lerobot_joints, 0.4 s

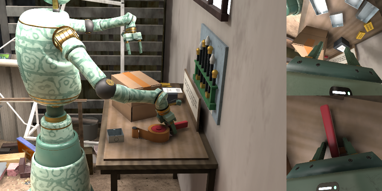R joints 31 54 -41 75 75 -60 23, 514 -450 832, 40 4 -92, 8 -100 -1, 55. L joints 76 35 -63 83 121 -104 -8, 547 147 1080, 5 -40 -92, 99 11 0, 70. Torso joints 400. Base. Camera -274 -1901 1693, 37 85 -38, 92 -39 2
{"right_j1.pos": 31.3, "right_j2.pos": 54.1, "right_j3.pos": -41.4, "right_j4.pos": 75.5, "right_j5.pos": 74.7, "right_j6.pos": -59.6, "right_j7.pos": 22.6, "right_grip.pos": 50, "left_j1.pos": 76.2, "left_j2.pos": 34.7, "left_j3.pos": -62.6, "left_j4.pos": 82.6, "left_j5.pos": 120.7, "left_j6.pos": -104.0, "left_j7.pos": -7.8, "left_grip.pos": 63, "t1.pos": 400.2, "forward.pos": 0.0, "left.pos": 0.0, "turn_left.pos": 0.0}

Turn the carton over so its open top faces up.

{"right_j1.pos": 31.5, "right_j2.pos": 54.9, "right_j3.pos": -41.5, "right_j4.pos": 76.8, "right_j5.pos": 75.7, "right_j6.pos": -61.5, "right_j7.pos": 24.2, "right_grip.pos": 50, "left_j1.pos": 76.5, "left_j2.pos": 34.4, "left_j3.pos": -62.9, "left_j4.pos": 82.1, "left_j5.pos": 121.1, "left_j6.pos": -104.1, "left_j7.pos": -6.7, "left_grip.pos": 63, "t1.pos": 400.2, "forward.pos": -0.1, "left.pos": -0.1, "turn_left.pos": 0.0}
